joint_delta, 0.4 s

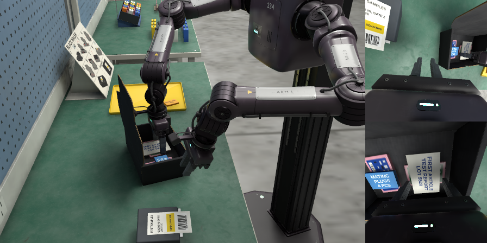R joints 81 12 -113 72 -64 -1 -29, 500 -52 29, -1 0 -100, 0 -100 0, 84. L joints 55 66 -64 102 -64 -4 -64, 505 251 141, 23 -34 -91, -8 -94 33, 22. Torso joints 797. Base. Camera 792 1042 806, -28 -81 -52, -94 34 -1

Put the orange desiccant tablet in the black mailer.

R540523526553458509523500 B500500500
